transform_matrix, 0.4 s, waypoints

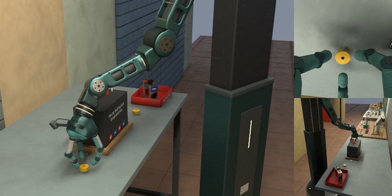R 138 454 820, 0 0 -100, 18 -98 0, 46, tips 0 -31 152, 27 16 152, -27 16 152. Base. Camera -842 1039 1450, 71 -62 -35, -66 -75 0
matrix: 0.983 0.182 0.001 0.138 0.182 -0.983 -0.004 0.454 0.000 0.004 -1.000 0.820; gripper: 0.046; thumb: 0.000 -0.031 0.152; index: 0.027 0.016 0.152; middle: -0.027 0.016 0.152
base: 0.000 0.000 0.000

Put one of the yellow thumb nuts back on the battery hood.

matrix: 0.983 0.182 0.001 0.138 0.182 -0.983 -0.004 0.454 0.000 0.004 -1.000 0.797; gripper: 0.047; middle: -0.028 0.016 0.153
